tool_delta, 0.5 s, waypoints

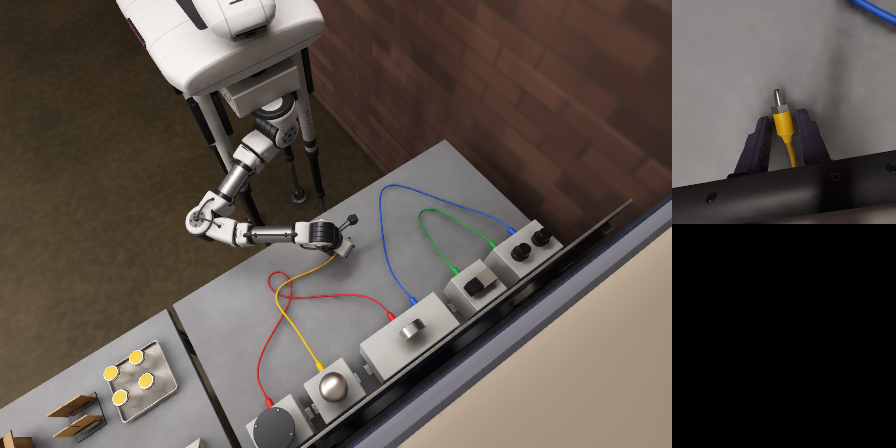R -31 1162 524, 22 94 27, 77 0 -64, 28. Base. Camera 1177, -4 89 46, 100 5 0

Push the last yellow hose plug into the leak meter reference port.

R500500500500500500472 B500500500
